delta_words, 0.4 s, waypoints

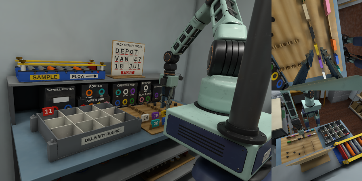R 201 302 975, 0 100 0, 61 0 -80, 30. Base. Camera 1171, 2 23 97, 100 -9 0

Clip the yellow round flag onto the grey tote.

R down 17 tipaway 0 B500500500
